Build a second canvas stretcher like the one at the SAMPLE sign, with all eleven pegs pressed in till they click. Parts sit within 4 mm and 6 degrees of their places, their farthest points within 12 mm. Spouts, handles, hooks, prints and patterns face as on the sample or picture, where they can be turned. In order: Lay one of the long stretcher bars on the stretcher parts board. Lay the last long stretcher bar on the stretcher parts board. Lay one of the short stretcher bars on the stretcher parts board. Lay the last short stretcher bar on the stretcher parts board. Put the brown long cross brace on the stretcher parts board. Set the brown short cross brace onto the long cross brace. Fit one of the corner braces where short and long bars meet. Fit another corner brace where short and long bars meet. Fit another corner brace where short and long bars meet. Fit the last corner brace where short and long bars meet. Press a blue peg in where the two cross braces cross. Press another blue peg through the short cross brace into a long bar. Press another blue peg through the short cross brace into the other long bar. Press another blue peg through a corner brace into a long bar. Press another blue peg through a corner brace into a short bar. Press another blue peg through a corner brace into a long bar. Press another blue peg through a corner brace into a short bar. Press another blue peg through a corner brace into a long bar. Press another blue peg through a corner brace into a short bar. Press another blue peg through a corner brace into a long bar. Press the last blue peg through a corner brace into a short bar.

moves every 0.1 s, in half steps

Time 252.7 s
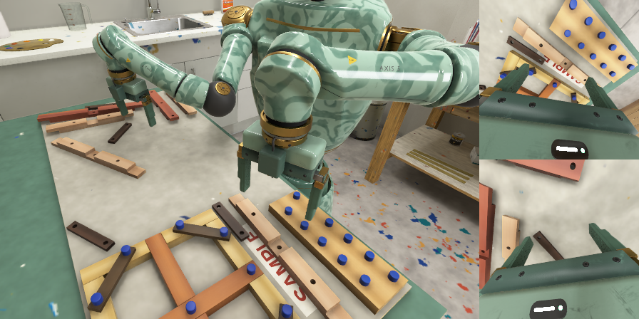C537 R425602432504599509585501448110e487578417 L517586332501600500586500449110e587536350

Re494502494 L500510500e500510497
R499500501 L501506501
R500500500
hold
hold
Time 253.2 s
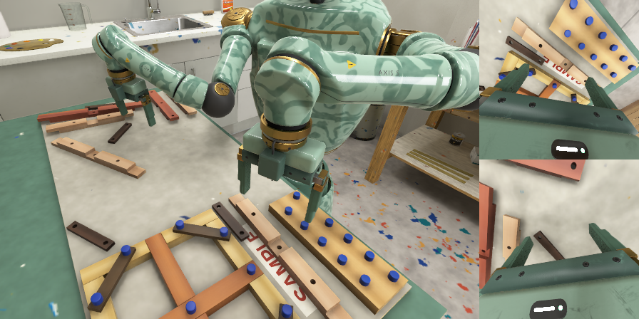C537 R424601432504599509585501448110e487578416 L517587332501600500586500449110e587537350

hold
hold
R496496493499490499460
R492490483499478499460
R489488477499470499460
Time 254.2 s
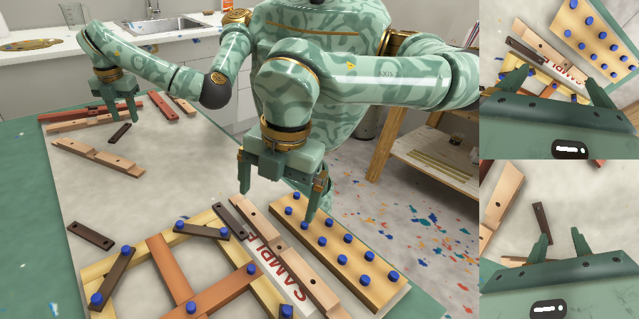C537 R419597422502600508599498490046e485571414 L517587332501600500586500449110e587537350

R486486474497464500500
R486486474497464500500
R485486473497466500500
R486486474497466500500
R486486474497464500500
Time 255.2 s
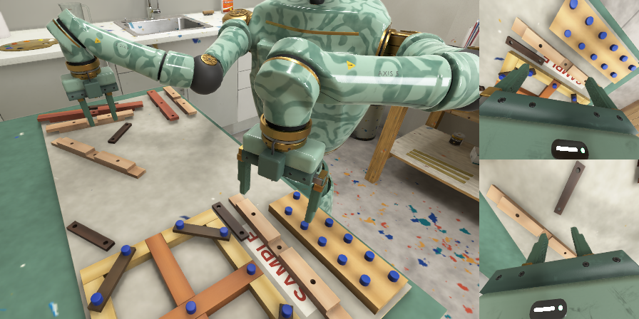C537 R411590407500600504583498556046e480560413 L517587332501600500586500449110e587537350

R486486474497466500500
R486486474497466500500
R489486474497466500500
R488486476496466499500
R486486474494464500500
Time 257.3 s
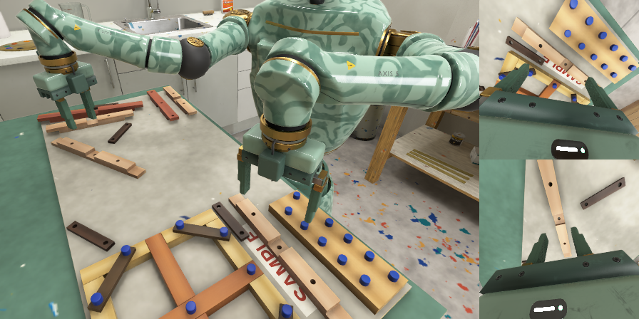C537 R405584396499600500544500590046e472551415 L517587332501600500586500449110e587537350

R493500513506508503500
R488502520511512506500
R483504525514518509500
R478504532517522512500
R477504539521526516500e487530507
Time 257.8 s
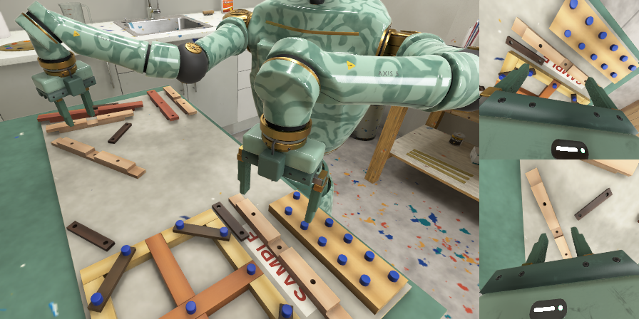C537 R401585403492599514558493581046e470554416 L517587332501600500586500449110e587537350

R472502546525532520500e486536511
R471500550526534525500e483538511
R469498555528538529500
R469496557532540536500
R471492556535540542500
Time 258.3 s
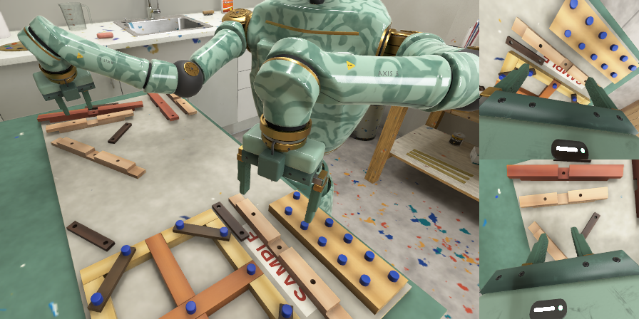C537 R392585417476586545585496553046e466565419 L517587332501600500586500449110e587537350

R472486555537540547500e481554524
R476476550539536555500e480554528
R478466543538532560500e482552531
R481450535541524563500e482546531
R485436522544514563500e480538531
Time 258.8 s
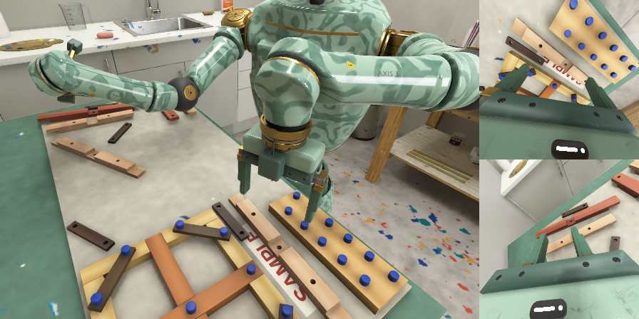C537 R386575428458543580590531531046e461579426 L517587332501600500586500449110e587538350

R490414510548506559500e475528532
R497394500551500553500e470516532
R506378489557498548500e465506530
R519370476564500544500e463496530
R532376467566506540500e461490529
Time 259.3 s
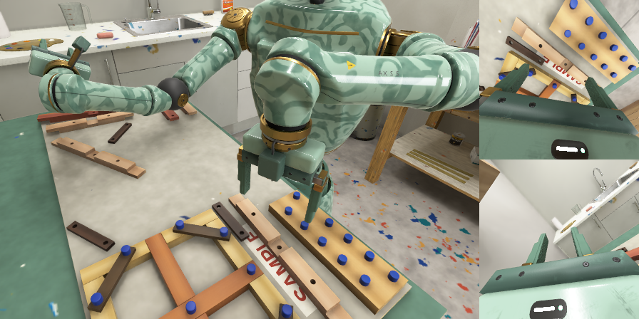C537 R388545425453475585570548553046e453582435 L517587332501600500586500449110e587537350

R543386458569512540500e460486530
R552402450570516541500e458488535
R559426443570522541500e458488537
R566448436570526544500e458486540
R578466428572530552500e459484544
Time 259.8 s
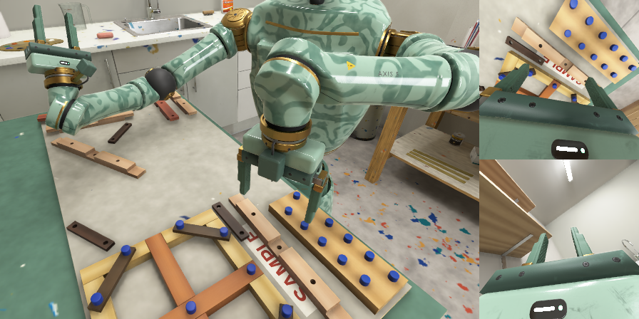C537 R404525409490415552565534568046e442579444 L517587332501600501586500449110e587538350

R606480412579538574500e458476549
R648500391587544602500
R664534382582544618500
R647568387570544619500e465458542
R608590399556546613500e472462535
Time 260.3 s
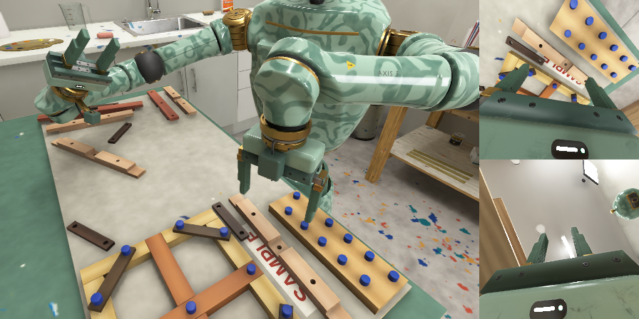C537 R441535379577440476556544570046e432571456 L517587332501600501586500449110e587537350

R560600412545550607500e477460533
R514600425536552601500e478460532
R477588442525548592500e481460526
R454576455521542585500e485460522
R445562472521534577500e488460517
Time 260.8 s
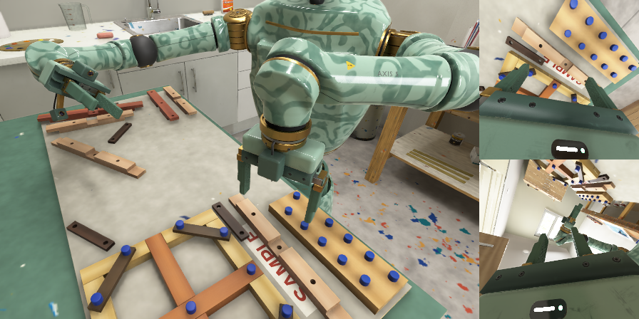C537 R438562363573524436537565566046e427561464 L517587332501600501586500449110e587537350

R445556492525526570500e491460514
R449556507533518560500e494460508
R451558524540514550500e496460504
R454560539549512542500e500462503
R456552553552514534500e500464494
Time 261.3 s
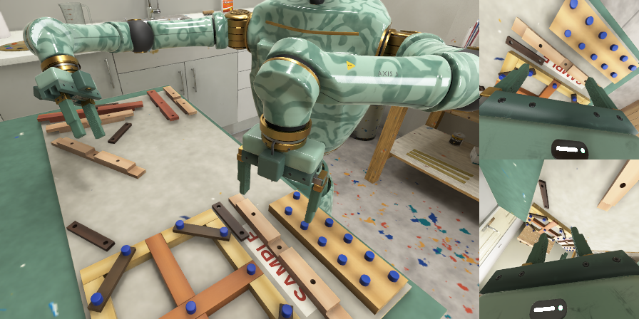C537 R424578369539576447519550585046e425551466 L517587332501600500586500449110e587537350

R455546563553516529500
R455536566552518525500
R455524566549522522500
R459512561542524521500
R463506557538522519500
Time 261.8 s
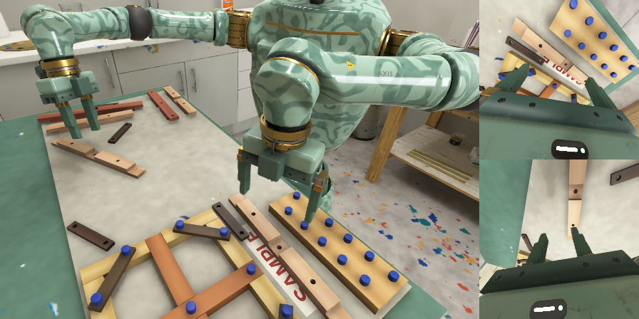C537 R412586386512597481530514594046e426542465 L517587332501600500586500449110e587537350

R469500549531520518500e503484492
R475496541525518515500
R481494532518516510500
R487494524513512507500
R493496515508506506500
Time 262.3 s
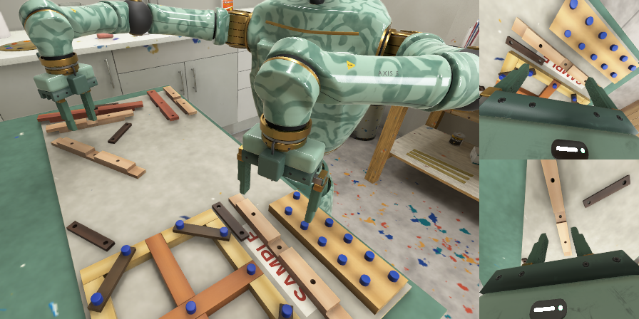C537 R406585395500600499543501590046e426538465 L517587332501600500586500449110e587537350

R497498506
hold
hold
R501500501
R500514503500502500500
R500532503
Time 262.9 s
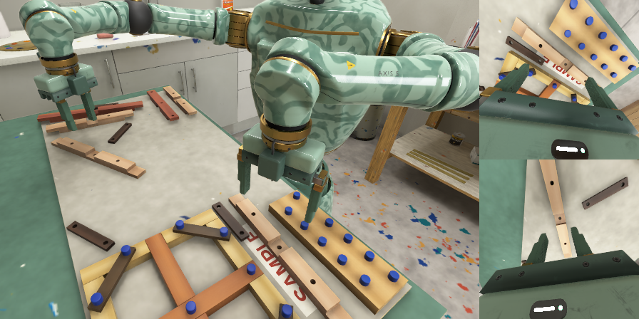C537 R405587396499600500544501590046e426538465 L517587332501600500586500449110e587537350

R500544503
R500548503
R500548503
R500546503500502500500
R500540503
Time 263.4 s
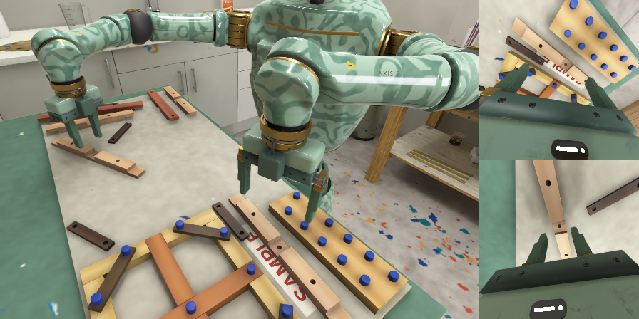C537 R405600396499600500545500589046e425545466 L517587332501600500586500449110e587537350

R501530504
R500514503
R500504503
hold
hold
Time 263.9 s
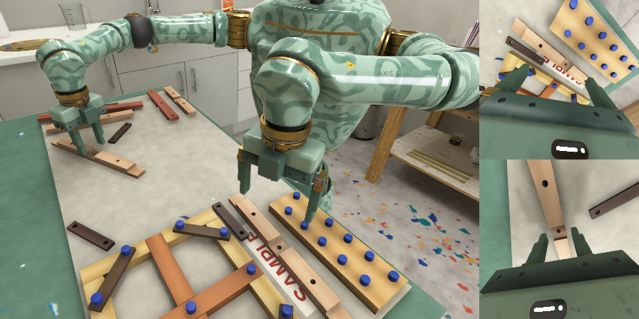C537 R405604397499600500545500589046e425547466 L517587332501600500586500449110e587537350

R500498500
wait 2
R501512499501500499500
R503526497
R503530497
R503526500
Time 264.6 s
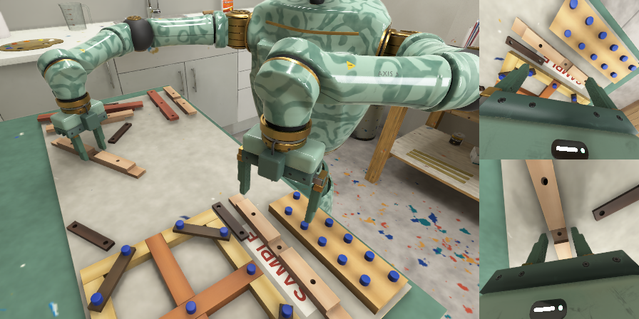C537 R405609396500600501545499589046e425550465 L517587332501600501586500449110e587537350

hold
R501504501
hold
R501498501500500500460
R501498501500500500460
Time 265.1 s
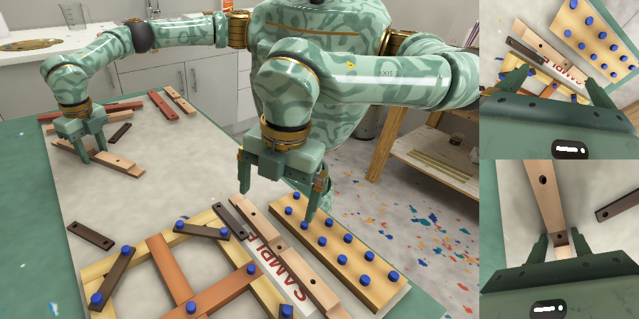C537 R405611396500600501545499589042e425551465 L517587332501600500586500449110e587537350

R501498501500500500460
R501498501500500500490
R500498500500500500490
R500498500499500501490
hold
R501498501500500500500
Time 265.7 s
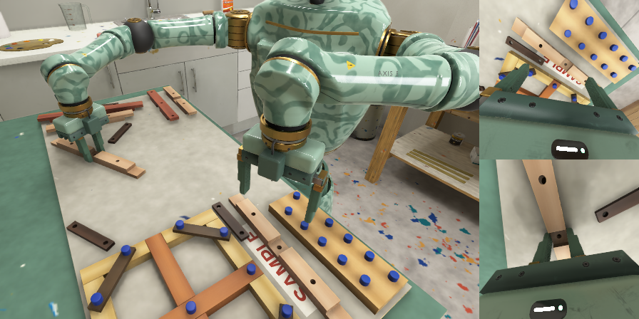C537 R405611396500600500545500589030e425551465 L517587332501600500586500449110e587537350

hold
hold
hold
R501478501
R501456501500498500500
R510442504500492500500
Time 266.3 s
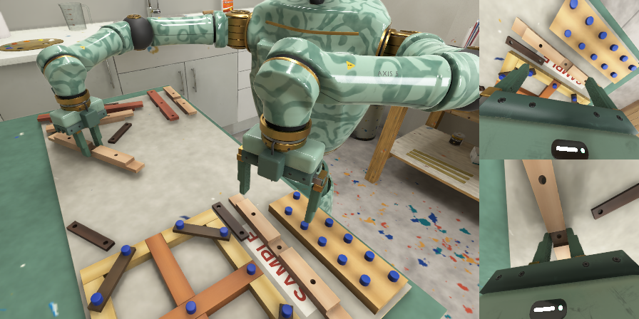C537 R405605396500600500544500590030e425548465 L517587332501600500586500449110e587537350

R522440509500486500500
R536456515500478500500
R548478518500470500500
R553492518501466499500
R556496518501464499500
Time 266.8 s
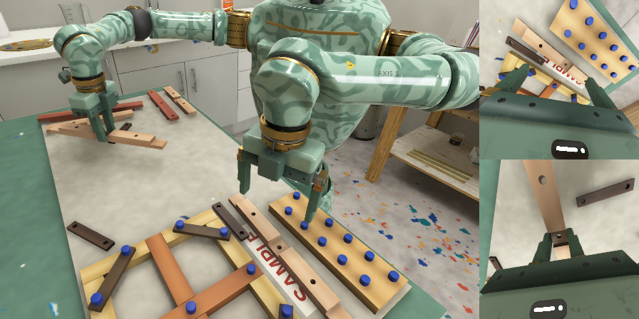C537 R417597400499600501519500598030e424544471 L517587332501600501586500449110e587537350

R558498520500464500500
R555500519500466500500
R555498519501466499500
R556498518501464499500
R556498518500464500500
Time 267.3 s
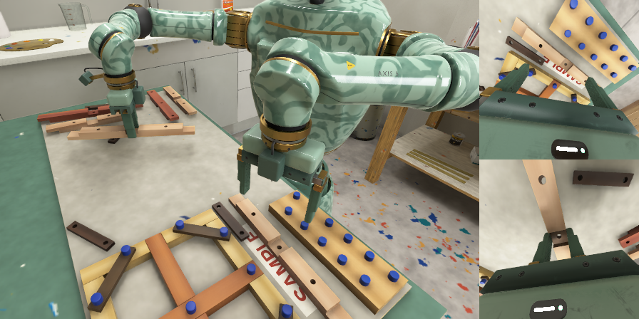C537 R432597405499600501485499599030e423543476 L517587332501600501586500449110e587537350

R553498518499466499500
R555498519500466497500
R555498519501466499500
R556498518500464500500
R553502518500466500500
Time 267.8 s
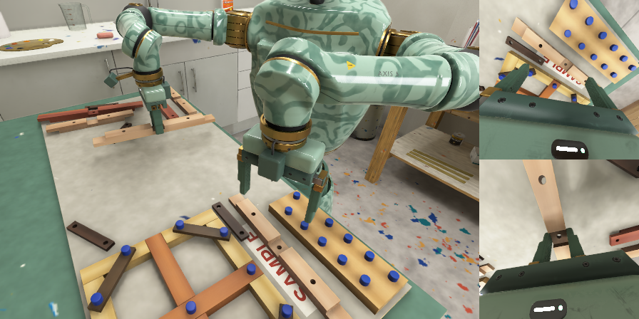C537 R447597410499600500453499588030e423543477 L517587332501600501586500449110e587537350

R544518516501474499500
R529534510501482499500
R515536505500490500500
R506530503
R500522500
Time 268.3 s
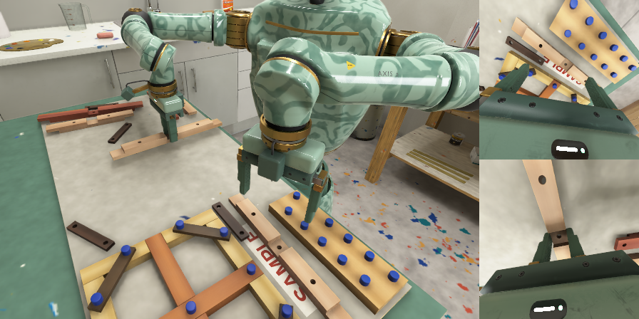C537 R453606412499600501443499582030e423546476 L517587332501600500586500449110e587537350

R500518500
R500510500
hold
R501500501
hold
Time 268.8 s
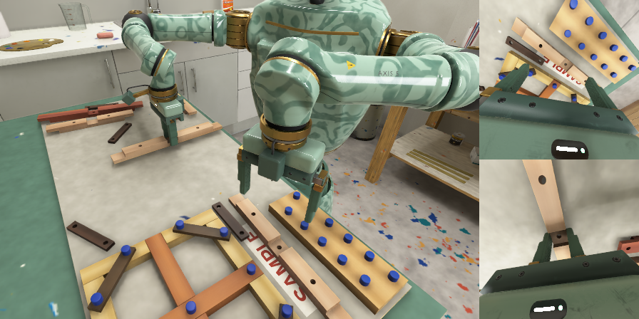C537 R453608411499600501443499582030e423547476 L517587332501600500586500449110e587537350

hold
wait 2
R500506500
R500514500499500499500
R499514501
R499510501500500500516
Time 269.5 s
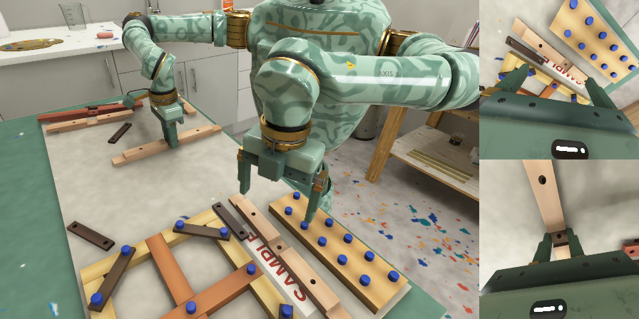C537 R453610411500600500443500582030e423549477 L517587332501600501586500449110e587537350

R500506500
hold
hold
hold
hold
R501478501 L501502499500490500460
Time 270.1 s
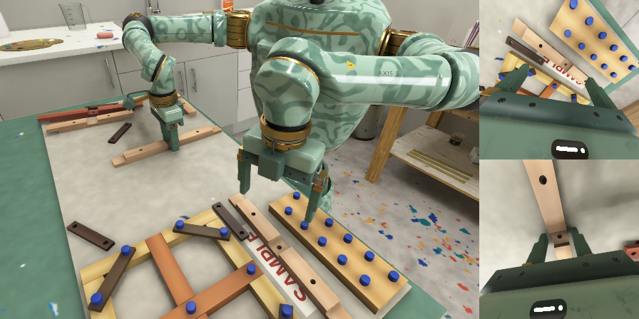C537 R453611411500600501443499582046e423549476 L517587332501600501586500449110e587537350

R500456503 L503506497500478500460
R498432513 L503508497500470500460
R494420525 L504510496500468500476
R488432539 L504510496500468500500
R486448546 L504510496500466500500
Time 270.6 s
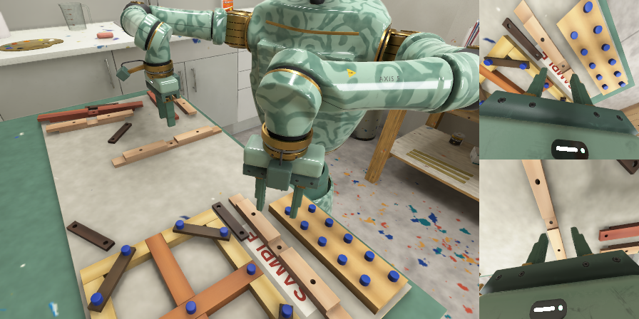C537 R451593418500600500443500582046e422542482 L518590331501600501597499476046e588537350

R488466542 L504510496500466500500
R492480530 L506510494499466501500
R497490514 L506512494499466501500
L504510496500466500500
L503510497500468500500
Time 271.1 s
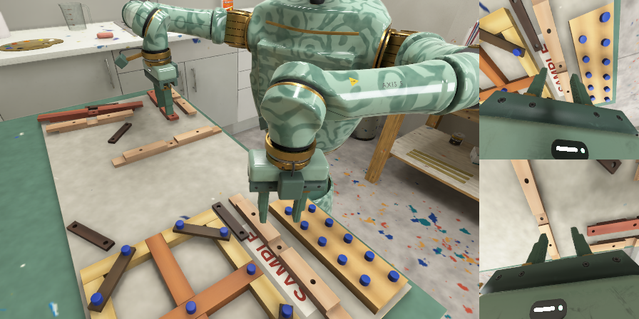C537 R449589423500600500443500582046e422540489 L519594329501600500600499509046e589536350

L503510497500468500500
L504510496500466500500
L504512496500466500500
L504512496500466500500
L504514496500466500500
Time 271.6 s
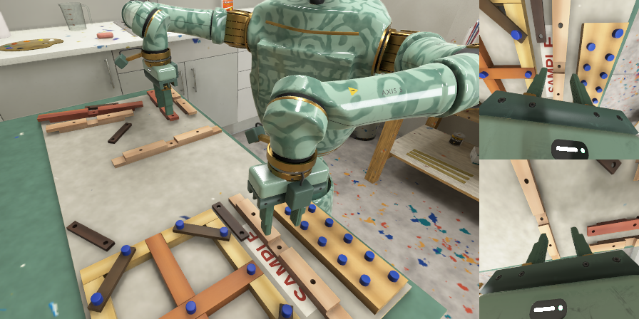C537 R449589423500600501443499582046e422540489 L520597328501600500592499540046e589536350

L504524496500470500500
L504536496500474500500
L503536497500482500500
L501528501
L501516501
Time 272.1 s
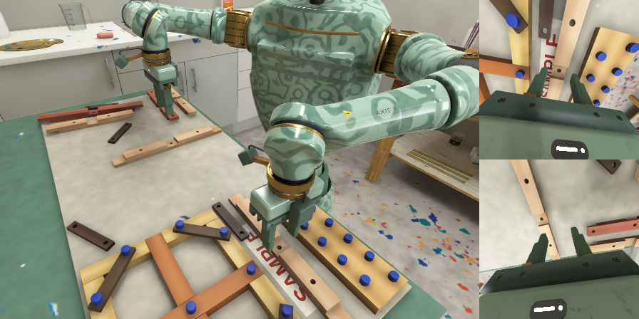C537 R449589423500600501443499582046e422540489 L520606327501600501584499555046e589539349

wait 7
L501498501
hold
hold
L500512500
L500524500
